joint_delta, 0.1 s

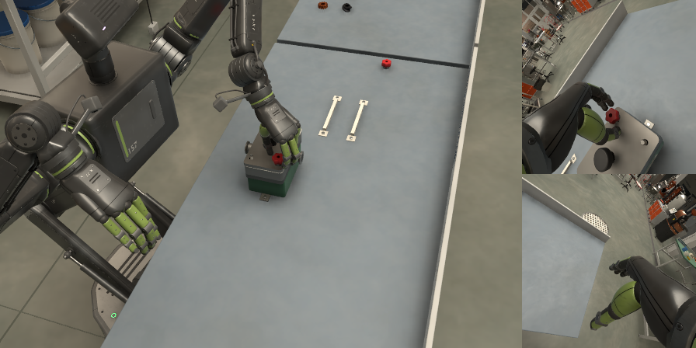R joints 138 69 -83 102 -83 106 -146, 378 -357 355, 0 0 -100, 100 0 0, 96, tips 15 -12 123, 21 106 124, 4 106 125, -13 107 122, -28 104 102. L joints 149 29 -138 126 87 -39 75, 423 95 136, -1 2 -100, -95 30 1, 40, tips 15 -19 124, 23 -75 125, 6 -74 125, -10 -40 66, -21 -39 60. Torso joints 283. Base. Camera 915 -759 1092, -38 59 -72, 88 48 -7

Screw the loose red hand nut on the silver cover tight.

Rt500500500 L444466596493479295754500t500500500i500500500m500500500r500500500l500500500 B500500500
